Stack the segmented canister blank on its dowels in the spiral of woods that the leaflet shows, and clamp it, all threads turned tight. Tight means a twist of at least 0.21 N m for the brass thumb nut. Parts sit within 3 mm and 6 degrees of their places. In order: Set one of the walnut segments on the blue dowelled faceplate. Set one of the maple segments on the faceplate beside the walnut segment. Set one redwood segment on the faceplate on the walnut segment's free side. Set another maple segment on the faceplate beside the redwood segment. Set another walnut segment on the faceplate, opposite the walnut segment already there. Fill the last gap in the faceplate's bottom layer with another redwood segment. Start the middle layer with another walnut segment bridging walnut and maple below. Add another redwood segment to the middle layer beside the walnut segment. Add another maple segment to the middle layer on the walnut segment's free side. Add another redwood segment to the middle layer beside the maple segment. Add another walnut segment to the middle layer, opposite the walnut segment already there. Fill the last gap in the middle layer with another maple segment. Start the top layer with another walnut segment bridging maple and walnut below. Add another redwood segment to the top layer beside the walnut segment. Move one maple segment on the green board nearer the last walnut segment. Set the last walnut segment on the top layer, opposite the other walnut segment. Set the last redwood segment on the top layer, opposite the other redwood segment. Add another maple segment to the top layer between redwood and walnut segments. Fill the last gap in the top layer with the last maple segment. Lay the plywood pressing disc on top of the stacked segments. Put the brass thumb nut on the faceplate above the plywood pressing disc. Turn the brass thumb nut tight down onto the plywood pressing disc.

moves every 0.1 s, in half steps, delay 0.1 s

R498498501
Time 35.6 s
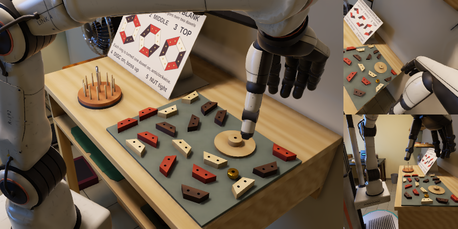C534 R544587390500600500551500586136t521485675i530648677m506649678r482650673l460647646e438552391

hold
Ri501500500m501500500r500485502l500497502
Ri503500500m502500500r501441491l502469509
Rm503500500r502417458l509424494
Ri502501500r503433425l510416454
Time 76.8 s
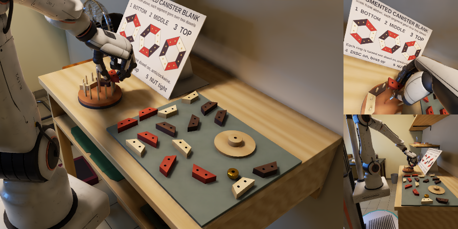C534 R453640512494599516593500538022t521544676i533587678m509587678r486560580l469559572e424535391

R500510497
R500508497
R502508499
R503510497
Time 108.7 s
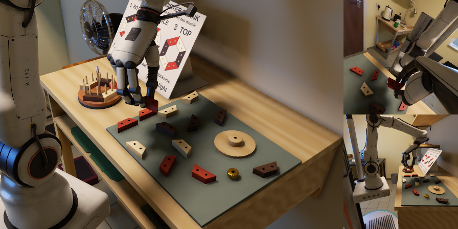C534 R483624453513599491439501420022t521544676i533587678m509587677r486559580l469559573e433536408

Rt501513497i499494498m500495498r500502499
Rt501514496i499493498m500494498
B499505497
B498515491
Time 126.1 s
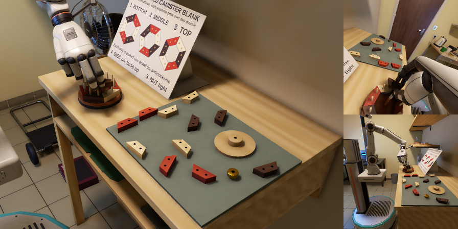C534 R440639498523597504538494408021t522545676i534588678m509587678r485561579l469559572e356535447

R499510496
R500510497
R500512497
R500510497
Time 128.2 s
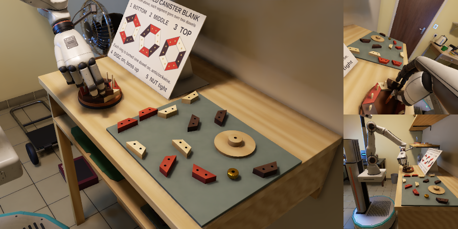C534 R440642498523597504538494408027t522542677i534590678m509590678r485561579l469559572e356535447

R505414490500498500500r501496505l501497504
R525444465501492502500t500498500r501497509l501497508
R547484435501486504500i500501500r500499506l501499505
R557518422500482506500r500500503l501500503
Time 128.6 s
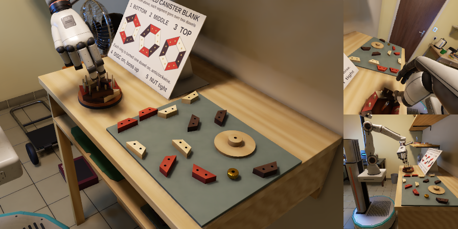C534 R442628495522597505541495409033t522539677i534593678m509594678r486557585l469556577e352535441

R557534422501480504500r500500503l501500502
R555542420501482504500l500500502
R554542422500482503500r500500503l500500502
R550542430498484501500r500500503l500500503
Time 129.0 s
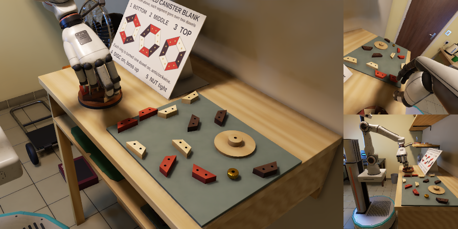C534 R456635476515598509555499417034t522539677i534594678m509594678r486557590l469556582e347535438

R544544438498486501500r500500503l501500502
R527544458500492500500l501500502
R514540477499496498500l501499501
R503524492
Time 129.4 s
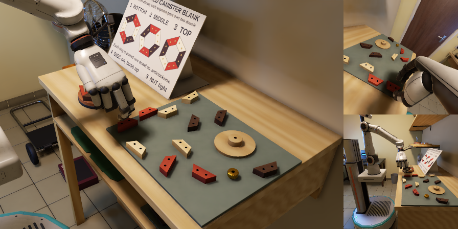C534 R463643465512599511562501422034t522539677i534594678m509594678r486557594l470556584e348535440

R500508497
hold
hold
hold
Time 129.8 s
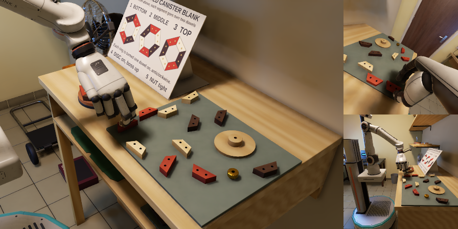C534 R464646464513599510563500422034t522539677i534594678m509594678r486557594l470555585e350535441

hold
R500502500
hold
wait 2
R500508500
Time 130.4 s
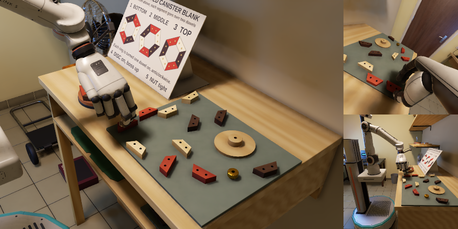C534 R464647464513599510563500422034t522539677i534594678m509594678r486557594l470555585e350535441

R497518500
R497524500
R499526498t500503500i500498500m500497500
R500522500t500505500i500496500m500495500
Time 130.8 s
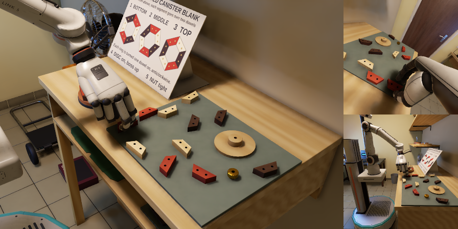C534 R464651464513599510563500422033t522539677i534594678m509594678r486557594l470555585e352535442

R500516500m500495500
Rt500504500i500496500m500495500
R499502498t500503500i500496500
Rt500504499i499499500m500498499r500500499l500500499
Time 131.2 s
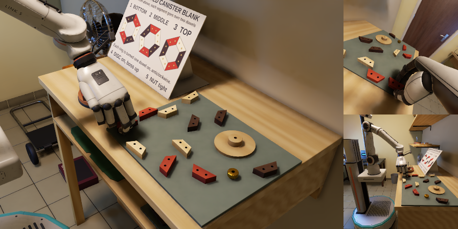C534 R464654464513599510563500422024t522544677i534589678m509588678r486557594l470555585e354535443

Rt500510497i499497499m500497498r500500496l500501497
R500494500t501513496i499496498m500495497l501501496
R500470500i499495498r500500496l501501496
R497444503500502500500t501513496i499493498m499492497r500500496l501501496
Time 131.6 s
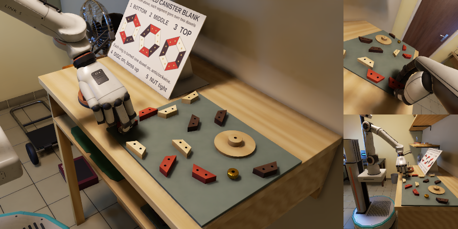C534 R464651464513599510563500422021t522546676i534589677m509588677r486557590l470556581e352535442

R486430515500514500500t501512497m499492498r500500496
R474430528500526500500r499501496l500501497
R468440536500532500500r499501496l500501497
R468452539501536502500
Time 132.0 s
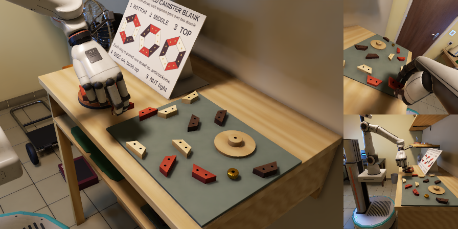C534 R459636469516598508549499413021t522545676i534588677m509587678r486558584l470558576e349535439

R468462539500536503500t501513496r500501496l500501497
R468464539500536503500
R466466540500536503500r500502497l500501497
R466468540501536502500
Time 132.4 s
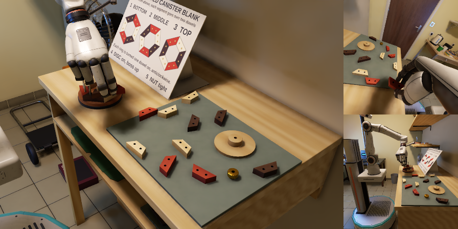C534 R452628478517599504523500403021t522546676i534589677m509587678r486559580l469559573e354535443

R466474537501536502500
R468480536500536503500r499502499
R468486539500536503500
R466492540501536502500
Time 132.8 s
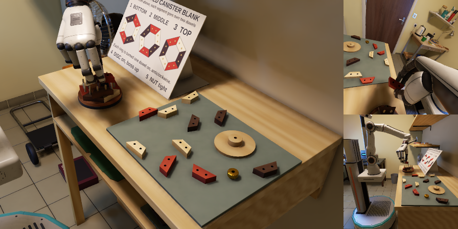C534 R445623486517599499496500400021t522546676i534589677m509587678r485561579l469559572e360535449

R465496539500536500500
R466500537500536500500
R468500536501536502500
R468500536501536502500
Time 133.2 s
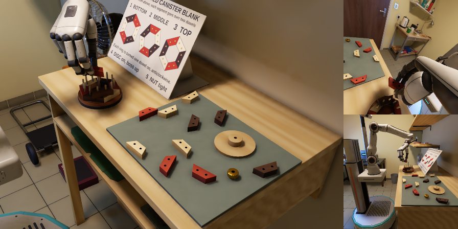C534 R437623494517598494470500405021t522546676i534589677m509587678r485561579l469559572e365537456

R466504537501538502500
R468512536501536502500
R472530532501532502500
R478546524501524502500
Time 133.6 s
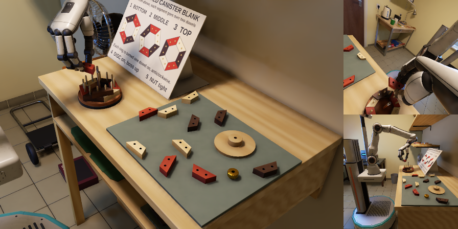C534 R430626502515598490446500416021t522546676i534589677m509587678r485561579l469559572e370539463

R486552512501514502500
R494544502
R499526498
hold
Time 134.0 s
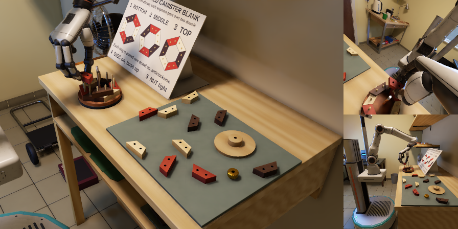C534 R429635504513599489441499419021t522546676i534589677m509587678r485561579l469559572e373540466

hold
hold
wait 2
R499498496
hold
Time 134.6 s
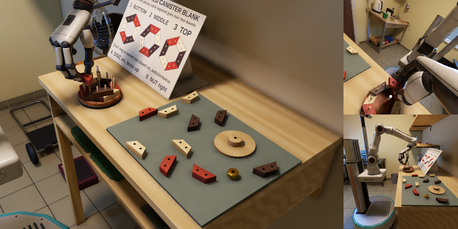C534 R429635504513599490441500419021t522546676i534589677m509587678r485561579l469559572e372540466

hold
Rt500513497m500493497
hold
hold
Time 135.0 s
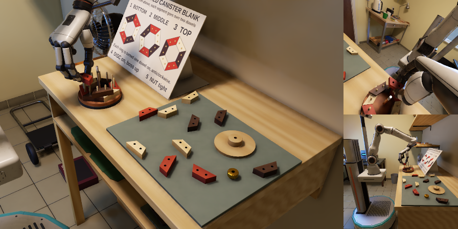C534 R429635504513599490441500419021t521545676i534588677m509587678r485561579l469559572e372540465

R500500497
R503504497500500503500
R503508497
R503508497501500504500
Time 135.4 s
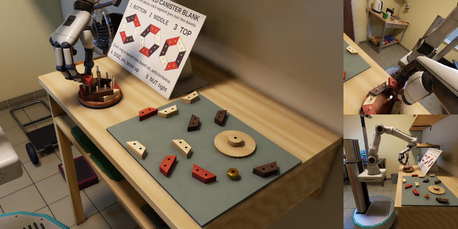C534 R429636504512599490441499419021t521545676i534588677m509587678r485561579l469559572e373541466

R503508497
R502508499t500512497i499495499
R499510498
R497510497500500500500
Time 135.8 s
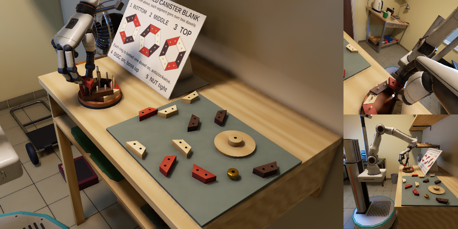C534 R429638504511599490441498419021t521545676i533588678m509587678r485561579l469559572e374541467

R497510497
R497508497t500511497m499494498
R499508498i500496499
R499510498
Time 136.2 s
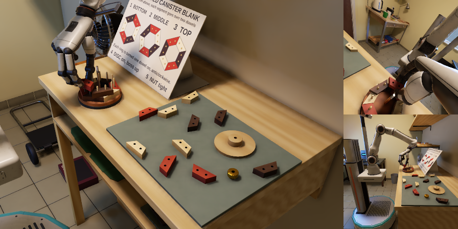C534 R429640504511599490441498419021t521545676i533588678m508587678r485561579l469559572e375541467

R499510498
R499510498
R499510498
R499508498
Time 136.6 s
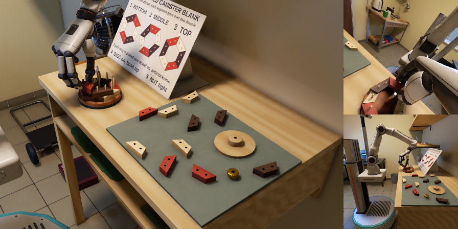C534 R429643504510599490441498419021t521545676i534588678m508587678r485561579l469559572e375542468

R499508498t500510498
R499510498
R499510498m500495498
R499510498t500510497
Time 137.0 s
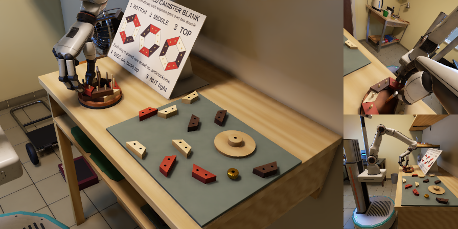C534 R429645504511599490441498419022t521545677i534588678m508587678r485561579l469559572e376542469

R499506498t500509497i499497499
Rt500508498
R499500498t500508498
Rt500510497i500495498m500494497
Rt500511497i500495499
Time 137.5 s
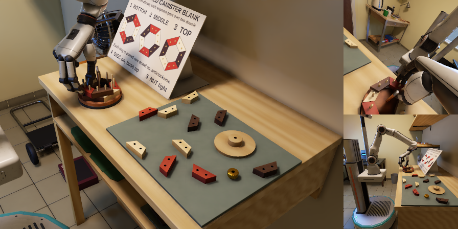C534 R429646504511599490441498419022t521545676i533589678m509587678r485561579l469559572e376542469

Rt500505499i500498500m500497499
R499498498t500499500i499500500m500500501
Ri499501500m500501500
R500496497t500498500i500502500m500502500
R500482497t500498500i500503500m500502500
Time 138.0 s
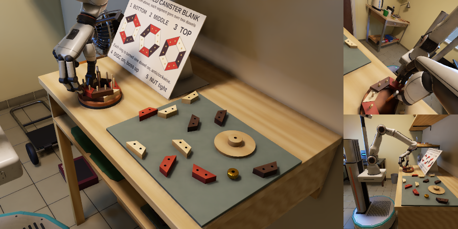C534 R429646504510599490441498419025t522543677i533590678m509589678r485561579l469559572e376542469

R500454497t500497500i500503500m500503500
R500428497t500496500i500503500m500505500r500499502l500499502
R503410497r500498506l501498505
R518416484498502501500r501495507l502496506
